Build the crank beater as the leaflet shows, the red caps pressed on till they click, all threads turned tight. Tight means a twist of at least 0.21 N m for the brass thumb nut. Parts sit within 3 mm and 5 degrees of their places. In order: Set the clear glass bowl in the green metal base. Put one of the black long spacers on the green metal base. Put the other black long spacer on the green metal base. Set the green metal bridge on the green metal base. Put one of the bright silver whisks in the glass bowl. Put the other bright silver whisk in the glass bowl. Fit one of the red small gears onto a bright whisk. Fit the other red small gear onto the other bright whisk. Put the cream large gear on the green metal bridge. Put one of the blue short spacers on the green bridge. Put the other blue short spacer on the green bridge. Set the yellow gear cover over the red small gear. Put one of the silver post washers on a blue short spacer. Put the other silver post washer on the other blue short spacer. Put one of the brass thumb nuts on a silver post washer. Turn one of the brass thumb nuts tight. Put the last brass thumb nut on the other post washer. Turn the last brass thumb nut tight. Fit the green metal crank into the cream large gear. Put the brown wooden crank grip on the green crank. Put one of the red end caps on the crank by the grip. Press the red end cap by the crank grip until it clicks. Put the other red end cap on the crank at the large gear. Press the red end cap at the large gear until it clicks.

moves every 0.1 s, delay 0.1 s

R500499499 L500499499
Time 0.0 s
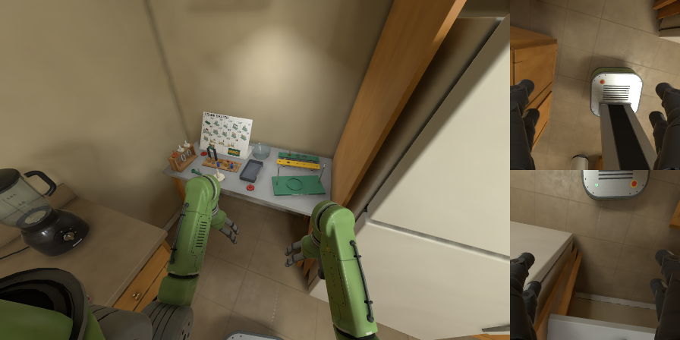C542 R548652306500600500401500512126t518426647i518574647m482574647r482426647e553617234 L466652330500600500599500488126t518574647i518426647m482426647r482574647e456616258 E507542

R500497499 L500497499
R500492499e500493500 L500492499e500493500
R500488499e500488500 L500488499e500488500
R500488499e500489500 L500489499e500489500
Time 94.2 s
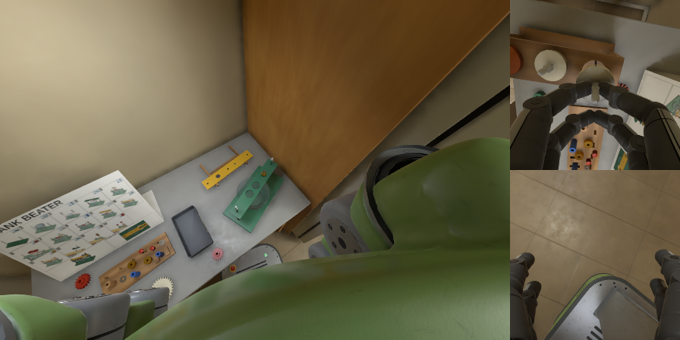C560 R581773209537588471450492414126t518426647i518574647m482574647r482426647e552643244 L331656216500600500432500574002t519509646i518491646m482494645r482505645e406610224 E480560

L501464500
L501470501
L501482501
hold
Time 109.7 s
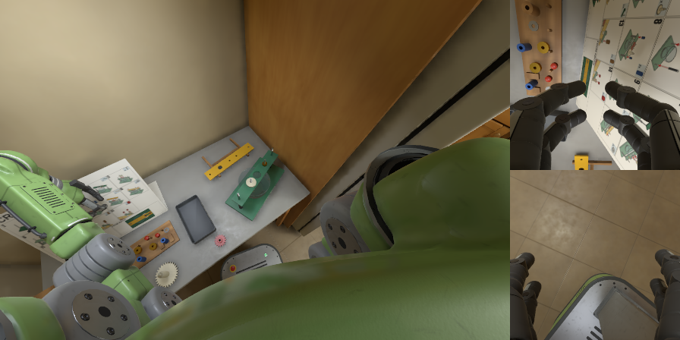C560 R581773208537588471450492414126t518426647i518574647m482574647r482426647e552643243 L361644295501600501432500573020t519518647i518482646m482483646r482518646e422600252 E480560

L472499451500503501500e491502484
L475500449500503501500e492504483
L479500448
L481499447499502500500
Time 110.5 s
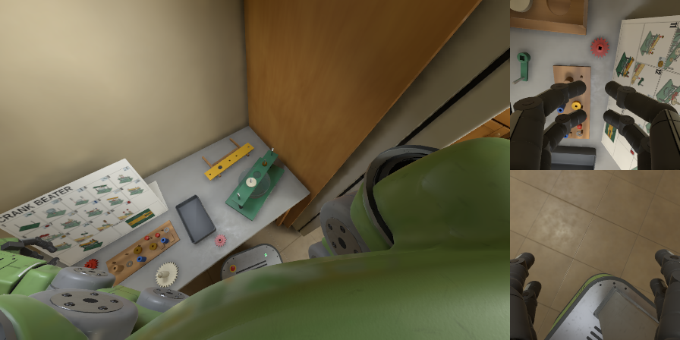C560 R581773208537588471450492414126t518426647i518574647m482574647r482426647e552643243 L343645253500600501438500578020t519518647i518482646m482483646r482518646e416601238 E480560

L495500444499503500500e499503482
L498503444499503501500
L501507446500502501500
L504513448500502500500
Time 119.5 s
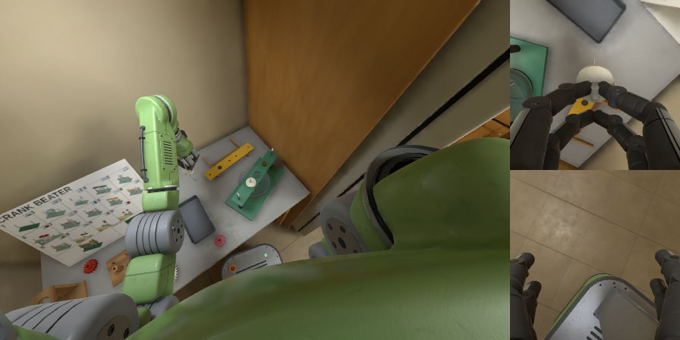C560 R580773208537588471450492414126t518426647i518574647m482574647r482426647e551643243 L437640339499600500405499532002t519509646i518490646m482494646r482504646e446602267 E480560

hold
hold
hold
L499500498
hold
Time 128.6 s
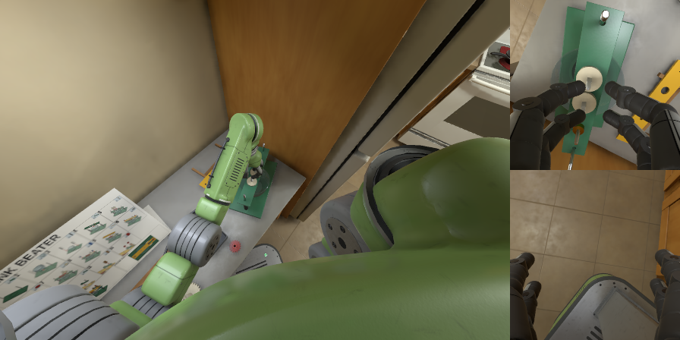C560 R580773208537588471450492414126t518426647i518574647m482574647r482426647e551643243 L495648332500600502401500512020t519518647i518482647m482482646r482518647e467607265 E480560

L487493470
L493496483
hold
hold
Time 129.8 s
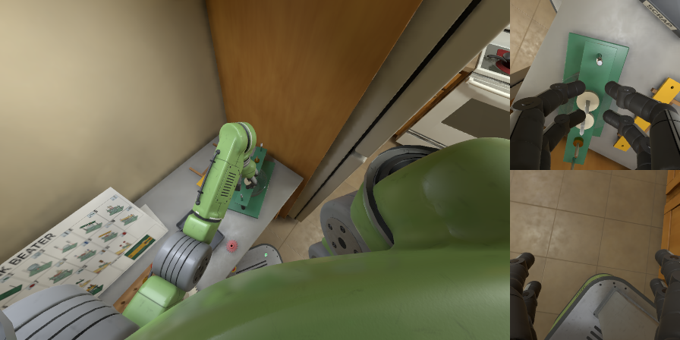C560 R582772208538588471450492414126t518426647i518574647m482574647r482426647e552643243 L493645322501600501401501512020t519518647i518482647m482482646r482518647e464607254 E480560

B496488501
hold
hold
hold
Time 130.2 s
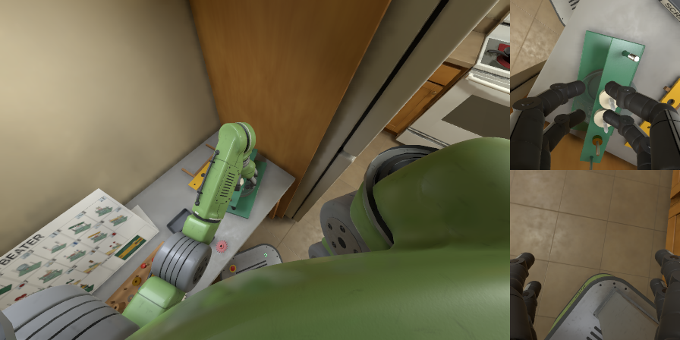C560 R578773208536588471451492413126t518426647i518574647m482574647r482426647e547643243 L489645321499600501401499512020t519518647i518482647m482482646r482518647e458607254 E480560

hold
hold
hold
hold
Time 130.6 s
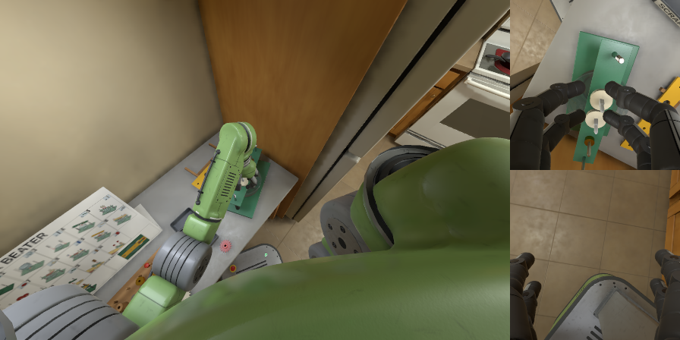C560 R581773208537588471450492414126t518426647i518574647m482574647r482426647e552643243 L492645322500600501401500512020t519518647i518482647m482482646r482518647e464607254 E480560

hold
hold
hold
Lt500505502i500496502m500496502r500505502
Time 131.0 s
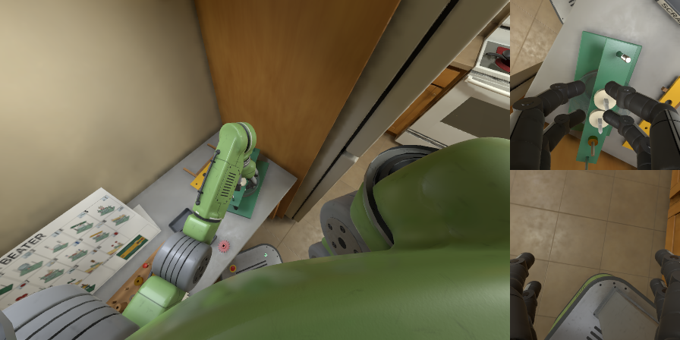C560 R580773208537588471450492414126t518426647i518574647m482574647r482426647e551643243 L491645321500600501401500512020t519518647i518482647m482482646r482518647e462607254 E480560

Lt500520505i500480505m500480505r500520505
Lt500538504i500461504m500461504r500540504
Lt500545498i500453498m500453498r500547498
Lt500532496i500464495m500464495r500536495
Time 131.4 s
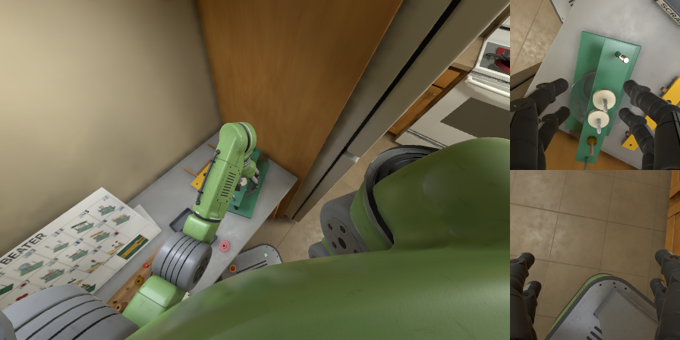C560 R580773208537588471450492414126t518426647i518574647m482574647r482426647e551643243 L491645322500600501401500512078t519548652i518453652m482454652r482547652e462607254 E480560

Lt500519495
Lt500507498
Lt500503499
hold
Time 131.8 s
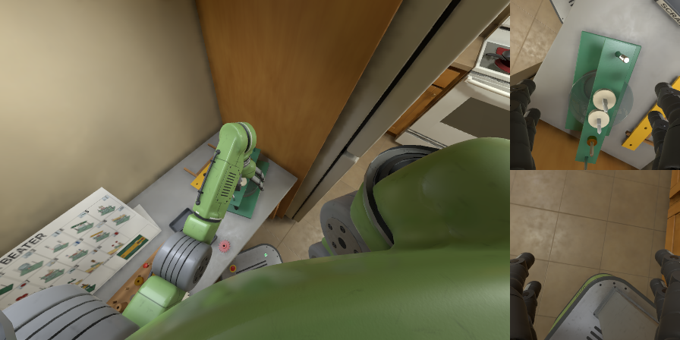C560 R580773208537588471450492414126t518426647i518574647m482574647r482426647e551643243 L491645322500600501401500512126t519574647i518426647m482427647r482573647e463607254 E480560

Lt500498500i500501500m500501500r500499500
L489500499500496500500t500490500i500506500m500506500r500494500
L474502498500489500500t500488500i500512500m500512500r500489500
L458503499500481500500t500490499i500510499m500511499r500490499
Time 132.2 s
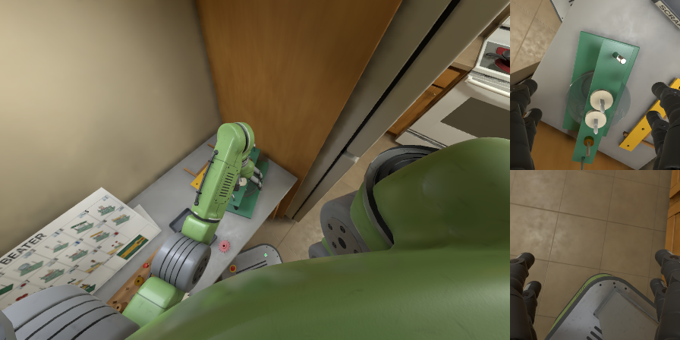C560 R580773208537588471450492414126t518426647i518574647m482574647r482426647e551643243 L488646321500600500400500508120t519567647i518431647m482431647r482569647e462607254 E480560

L447503499500476500500t500493499i500510499m500511499r500490499
L442503501500473500500t500494500i500510500m500511500r500490500
L442503503499471500500t500495500i500512500m500513500r500489500
L442502504499470500500t500495500i500512500m500513499r500488500
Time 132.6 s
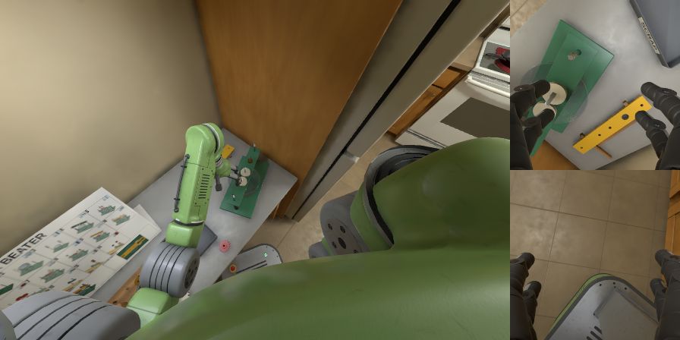C560 R580773208537588471450492414126t518426647i518574647m482574647r482426647e551643243 L468647322500600501404501474096t519557646i518445647m482446647r482555647e456609250 E480560

L443501504500470501500t500494500i500511497m500512494r500489497
L443501501500470501500t500492500i500512491m500513488r500489492
L443500497500470501500t500491500i500513486m500511486r500487486
L442499493500470501500t500491496m500504493r500490487
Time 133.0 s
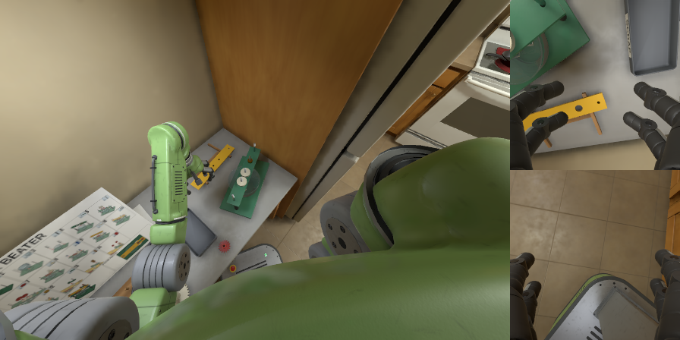C560 R580773208537588471450492414126t518426647i518574647m482574647r482426647e551643243 L444647323501600500423501436070t519548646i518462641m482464638r482539641e450611250 E480560

L443499490500470501500t500491491i500503493m500502495r500496493
L443498488500470501500t500491489i500501497m500501498r500499497
L444498487499470501500t500495493
L445495487499471501500t500497495
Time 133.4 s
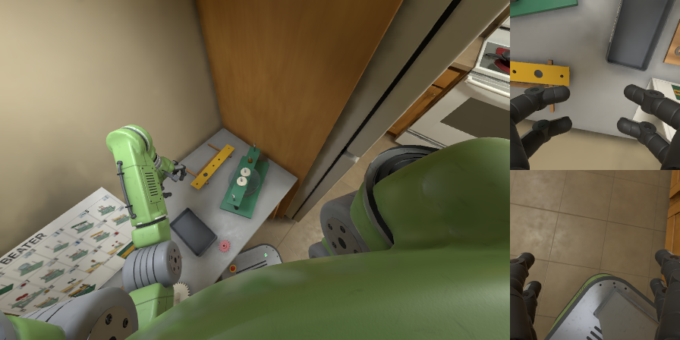C560 R581773208537588471450492414126t518426647i518574647m482574647r482426647e551643243 L421647319501600500457501410051t519536636i518468631m482468631r482532631e445612251 E480560

L445491489500473501500t500498496e482488505
L445486492500474501500t500497497m500501500e480483508
L445483494500476500500t500498501i500506498m500506498r500494498
L446480496500477501500t500499500i500500499m500501500r500499500
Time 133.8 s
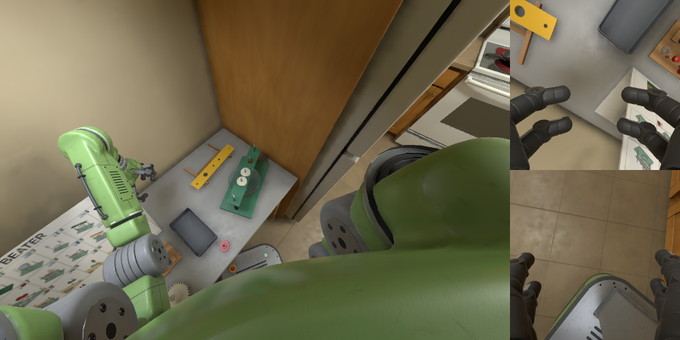C560 R581773208537588471450492414126t518426647i518574647m482574647r482426647e551643243 L398643315501600500494500400048t519532632i518468631m482469631r482532631e437608253 E480560

L447478496500478501500t500499498i500499500m500499500r500501500e472479514
L450478494500480501500m500497501e473478511
L454478490500481501500e475478507
L459481481500480501500e479482500
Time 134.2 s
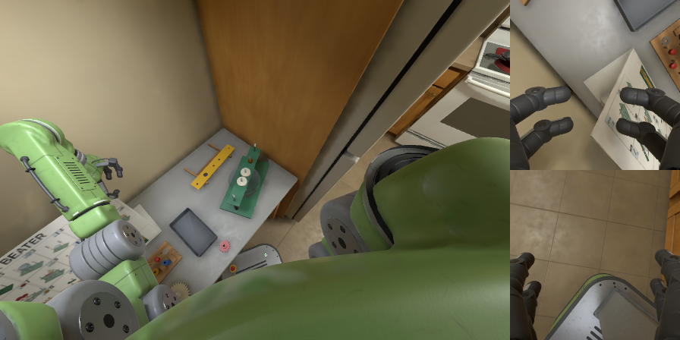C560 R581773208537588471450492414126t518426647i518574647m482574647r482426647e552643243 L377635312501600500524499403046t519531631i518469630m482469631r482531630e426599258 E480560

L461483470500478501500e482486492
L463487461500477501500e484492487
L463491457500476501500e484495485
L465494454500475501500
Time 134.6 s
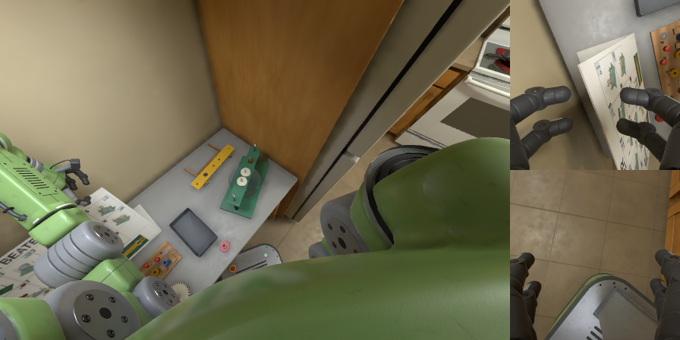C560 R581773208537588471450492414126t518426647i518574647m482574647r482426647e552643243 L361629300501600500553499415046t519531630i518469630m482469631r482531630e418593256 E480560

L468497453500475500500
L470499451500476500500
L470500451499476501500e487497482
L471500451499476501500e487495482
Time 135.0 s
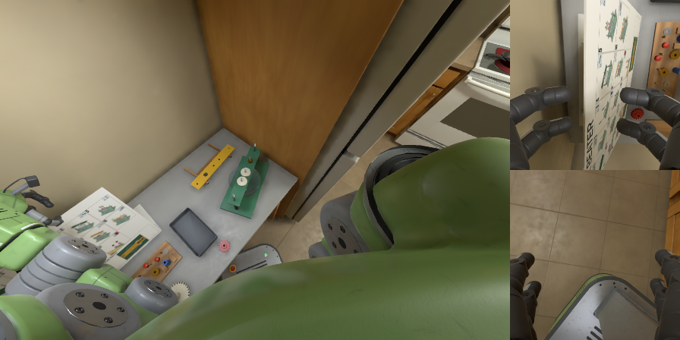C560 R581773208537588471450492414126t518426647i518574647m482574647r482426647e552643243 L347628281501600501579500439046t519531630i518469630m482469631r482531630e412593250 E480560

L472501450499476500500e487495482
L477503448500476500500e490498480
L484507446500476501500e494503479
L494512447499476501500
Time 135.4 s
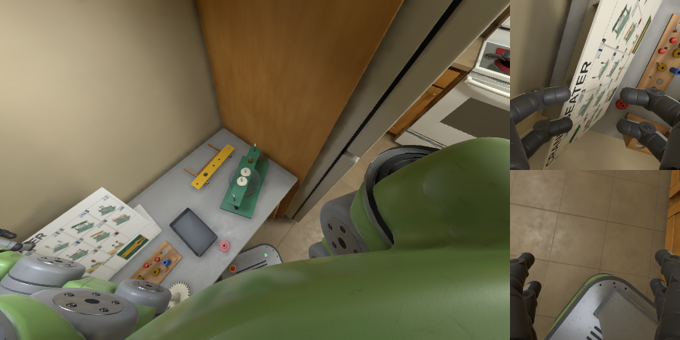C560 R581773208537588471450492414126t518426647i518574647m482574647r482426647e552643243 L336629260501600501595499469046t519531630i518469630m482469631r482531630e406591242 E480560

L504518448499478501500
L512525453499480500500
L516533458500482500500
L517540465499485500500
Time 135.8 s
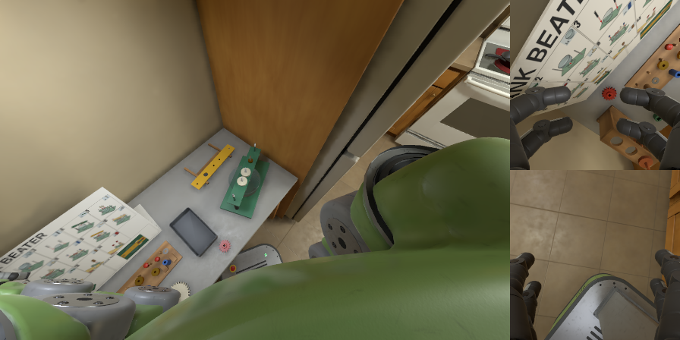C560 R581773208537588471450492414126t518426647i518574647m482574647r482426647e552643244 L337638240501600501600499500046t519531630i518469630m482469631r482531630e409598233 E480560

L518546469499487500500
L516547473499488500500
L515549475500489500500
L513551477500489500500
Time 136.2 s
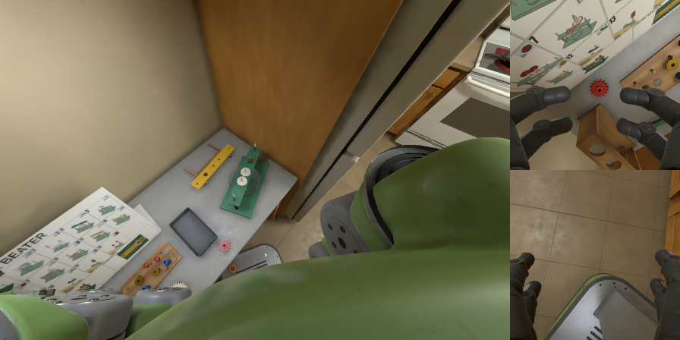C560 R581773208537588471450492414126t518426647i518574647m482574647r482426647e552643243 L344656227500600500598500519046t519531630i518469630m482469631r482531630e417612228 E480560

L510551478499489500500
L508552479499490500500
L505553481500491501500
L503549485500492501500
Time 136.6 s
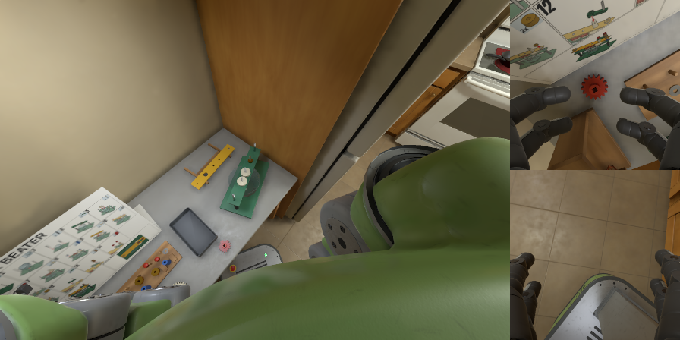C560 R581773208537588471450492414126t518426647i518574647m482574647r482426647e551643244 L347678218501600500594499533046t519531630i518469630m482469631r482531630e422624226 E480560

L502542489500494501500
L502526494
L502512498
hold
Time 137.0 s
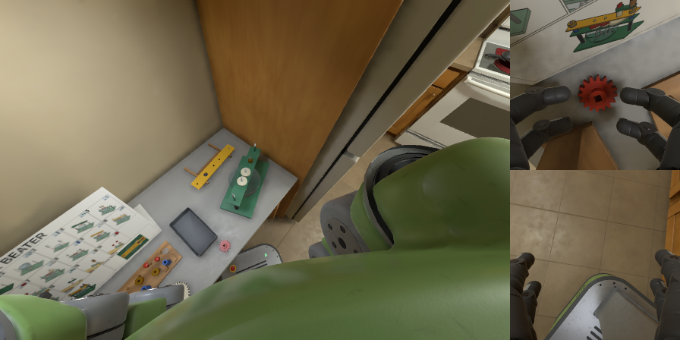C560 R581773208537588471450492414126t518426647i518574647m482574647r482426647e552643244 L348693214500600501592499539046t519531630i518469630m482469631r482531630e424630225 E480560

hold
hold
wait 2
L501499502
hold
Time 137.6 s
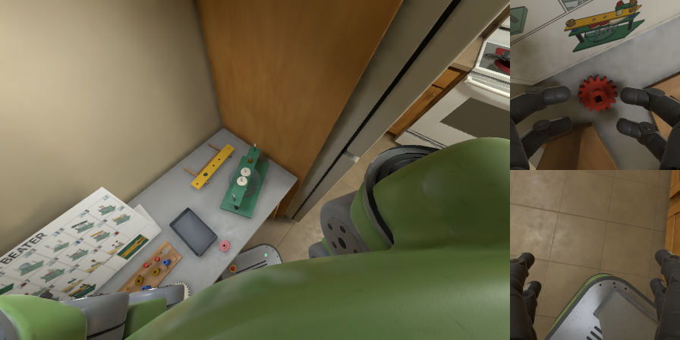C560 R581773208537588471450492414126t518426647i518574647m482574647r482426647e552643244 L348693214500600500592500539046t519531630i518469630m482469631r482531630e424631225 E480560

L502499502
hold
hold
L501511500499499500500
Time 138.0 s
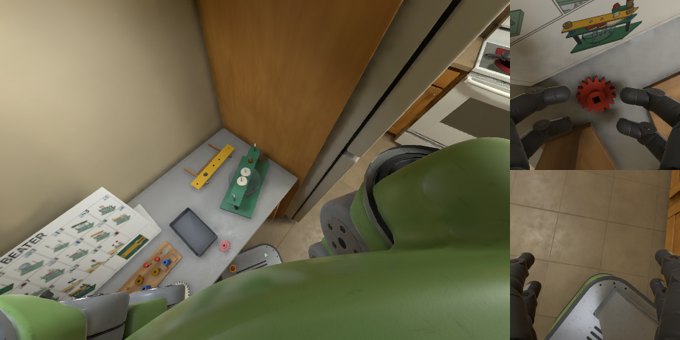C560 R581773208537588471450492414126t518426647i518574647m482574647r482426647e552643244 L349693214500600500592500539046t519531630i518469630m482469631r482531630e425631225 E480560

L503522499
L503525499
L502519500500499500500
L501510501
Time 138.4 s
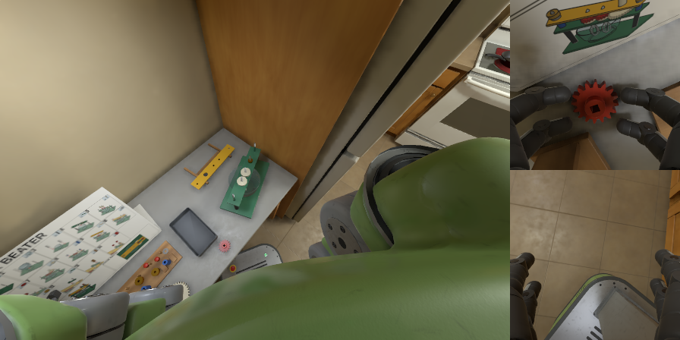C560 R581773208537588471450492414126t518426647i518574647m482574647r482426647e552643244 L349700214500600500592500540046t519531630i518469630m482469631r482531630e425632225 E480560

L501503501
hold
Lt500499500i500502500m500503500r500498500
Lt500496500i500505500m500505500r500495500
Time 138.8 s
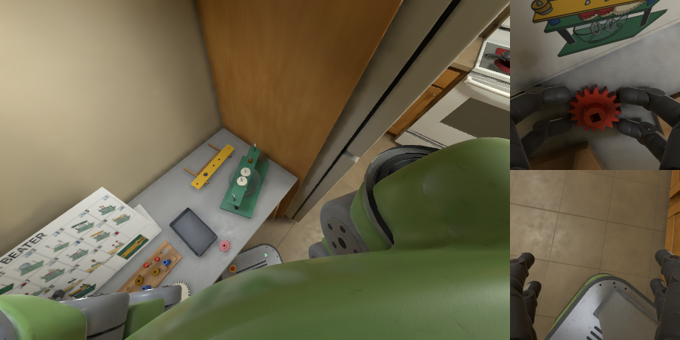C560 R581773208537588471450492414126t518426647i518574647m482574647r482426647e551643244 L349702214500600500591500541046t519531630i518469630m482469630r482531630e425633225 E480560

Lt500493500
Li500505500m500505500r500495500
Li500505500m500505500r500495500
Lt500503500i500500501m500500501r500495500
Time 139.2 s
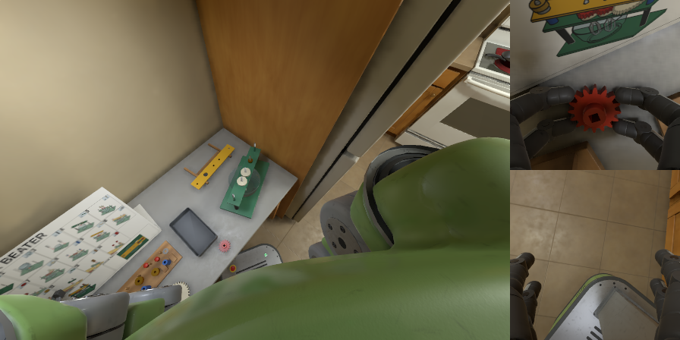C560 R581773208537588471450492414126t518426647i518574647m482574647r482426647e551643244 L349702214500600500591500541036t519526631i518473630m482473630r482527630e425633225 E480560

Lt500500499i500504499m500504499r500496499
Lt500494497i500511496m500511496r500490496
Lt500489495i500518491m500518491r500483491
Lt500489496i500517492m500518492r500482491
